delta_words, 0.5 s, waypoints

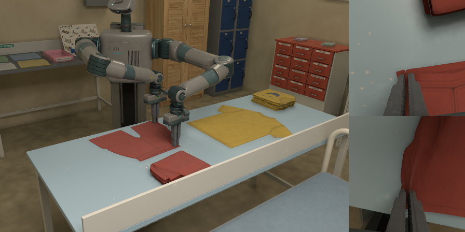R -88 765 1730, 0 100 0, -76 0 -65, 6. L 27 764 1456, 0 100 0, -77 0 -64, 6. Base. Camera 779, 1 39 92, 100 -3 0

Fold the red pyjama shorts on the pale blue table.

R left 5 up 15 near 3 tipnear 1 open 2 L left 1 up 6 near 2 cw 1 tipright 1 open 1 B500500500
